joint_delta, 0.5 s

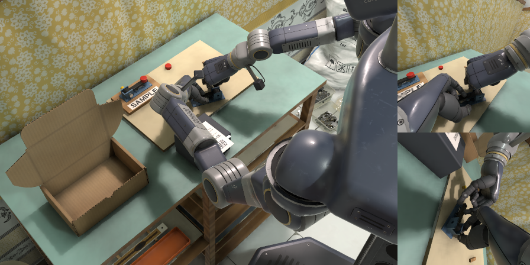R joints 67 62 -107 90 48 -32 -21, 538 -258 31, 35 -28 -90, 62 79 0, 0, tips 15 38 125, 16 54 126, 7 45 67, -10 41 59, -21 41 54. L joints -24 45 -5 41 50 -57 -15, 531 -191 47, -38 -49 -78, -78 63 -2, 11, tips 15 -29 124, 15 -65 126, 6 -44 75, -10 -40 66, -21 -39 60. Torso joints 586. Base. Camera -3 617 1056, 36 -52 -77, -84 -54 -3

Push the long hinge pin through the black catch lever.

R450567514408862466316500t501507498i501491497m500500500r500501500l500499501 L498502499483495504499506t500500500i496487501m500500500r500500500l500500500
